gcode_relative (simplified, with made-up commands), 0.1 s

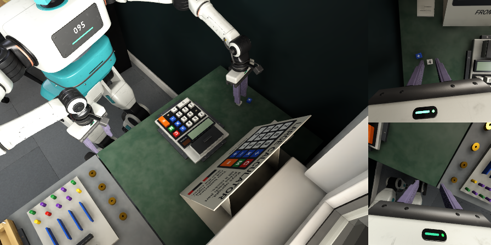R 320 -220 87, 0 0 -100, 0 -100 0, 70. L 674 263 48, 19 -3 -98, -15 -99 0, 38. Base. Camera 830 -403 905, -30 43 -85, 85 52 -3

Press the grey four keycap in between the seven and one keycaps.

T2 G91 G1 X0.0 Y0.2 Z-7.1 A0.0 B0.0 C-0.4 S37.7
